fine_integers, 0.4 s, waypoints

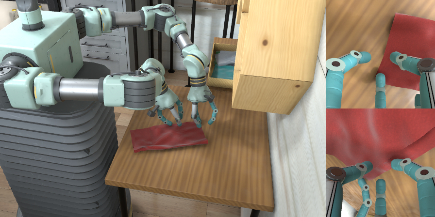R 474 109 32, 40 4 -91, -53 82 -20, 33, tips 0 -23 147, 25 14 148, -19 11 146. L 576 122 32, 21 -31 -93, -44 -88 19, 40, tips 0 26 147, 23 -13 147, -27 -16 148. Base. Camera 621 -846 846, -16 77 -62, 98 21 0
47434,10875,3181,-8247,26054,-1227,3345,0,-2336,14671,2467,1376,14836,-1944,1145,14628,57606,12169,3234,27875,-6115,4048,3994,0,2614,14694,2287,-1344,14664,-2690,-1590,14838,0,0,0

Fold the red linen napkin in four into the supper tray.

47397,10741,4329,-8639,26029,-1272,3130,0,-2351,14685,2085,1235,14652,-1970,1173,14640,57500,12369,4381,27922,-5840,3958,3654,0,2714,14694,2356,-1316,14659,-2290,-1290,14638,3,-11,-2
